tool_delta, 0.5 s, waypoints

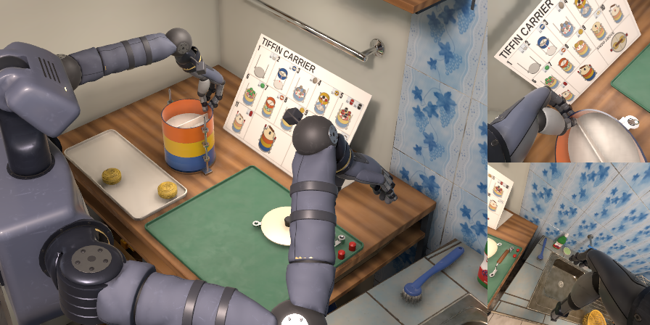R 193 940 1049, 0 100 0, 88 0 47, 96, tips 15 -12 123, 21 106 124, 4 106 125, -13 107 122, -28 104 102. L -112 1184 1715, -15 98 -11, -86 -19 -48, 0, tips 16 -40 125, 20 -56 126, 5 -53 125, -12 -45 120, -28 -51 109. Base. Camera 1332, -1 63 78, 100 1 0

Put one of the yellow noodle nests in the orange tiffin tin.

R500500500 L500500500500500500515t499509499i501494500m500492500r500485501l500488500
